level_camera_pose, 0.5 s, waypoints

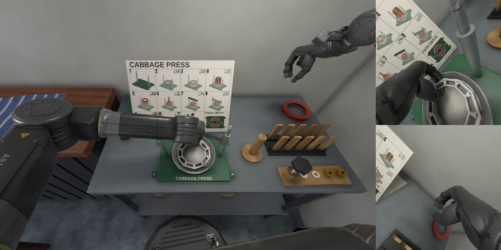R 369 317 474, 0 100 0, -21 0 98, 15, tips 14 32 124, 23 62 126, 7 61 125, -10 40 66, -21 40 59. L 41 528 338, 0 100 -2, -30 -2 -95, 18, tips 15 -30 125, 24 -64 125, 6 -62 125, -10 -42 56, -22 -42 51. Base. Head -9 49. Camera 574, 0 78 62, 100 0 0
R592579368500600500479500598015t500500500i500500500m500500500r500500500l500500500 L510632335500600498470498405018t500500500i500500500m500500500r500500500l500500500 B500500500 E500500

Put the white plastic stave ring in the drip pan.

Rt500500499 L510631334500600497470497405028t500505500i500496500m500490501r500501502l500500501
